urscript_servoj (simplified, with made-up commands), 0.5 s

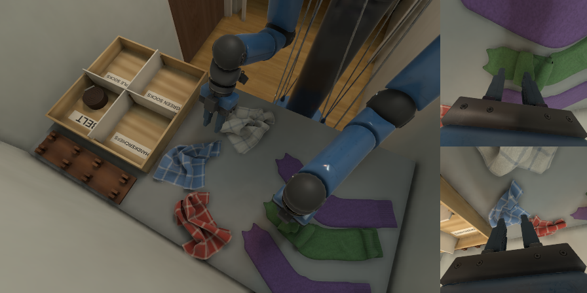R joints 15 -14 139 1 -101 -1, 389 -295 146, 39 -9 -91, 23 97 0, 30. L joints -28 27 76 -6 -103 4, 541 -7 66, 4 10 -99, 38 92 11, 34. Torso joints 656. Base. Camera 660 -139 731, -33 -17 -93, -36 93 -4
right: servoj([0.2585, -0.2479, 2.4250, 0.0115, -1.7607, -0.0173])
right: rq_move(173)
left: servoj([-0.4952, 0.4645, 1.3334, -0.1108, -1.8046, 0.0752])
left: rq_move(162)
set_torso([0.656])
set_base([0.000, 0.000, 0.0000])

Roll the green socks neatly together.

left: servoj([-0.5160, 0.4579, 1.3036, -0.0645, -1.7702, 0.1156])
set_base([0.000, 0.000, -0.0003])
